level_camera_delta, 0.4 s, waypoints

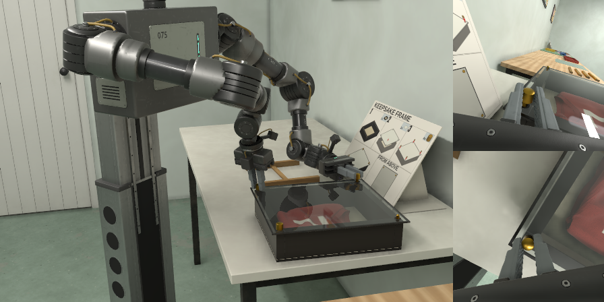R 77 536 1379, 13 98 17, 78 0 -63, 17. L 384 530 1426, 43 -1 -90, -90 -1 -43, 17. Base. Camera 639, -1 29 96, 100 4 0

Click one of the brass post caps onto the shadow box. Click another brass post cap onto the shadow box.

R499503497500500500490 L501500500500500500494 B500500500
